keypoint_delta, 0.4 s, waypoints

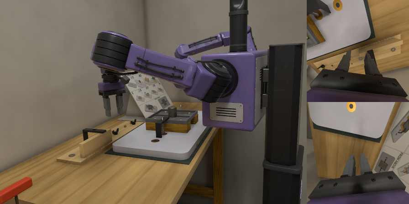R 165 218 1465, 0 100 -1, -100 0 2, 18. L -170 225 975, 1 100 0, -81 1 -58, 42. Base. Camera 363, -1 20 98, 100 6 0

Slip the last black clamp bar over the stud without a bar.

R500500500 L415529488519499480477501517 B500500500
